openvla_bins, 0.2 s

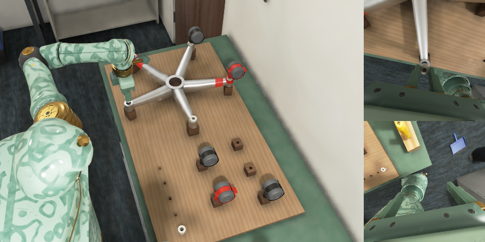R -28 378 821, -1 61 80, 15 79 -60, 110. L -195 -93 1387, -1 60 80, 31 76 -57, 22. Base. Camera 1189, 1 -61 -80

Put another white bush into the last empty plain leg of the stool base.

128 128 128 128 128 128 255 128 133 134 128 128 128 0 128 128 128
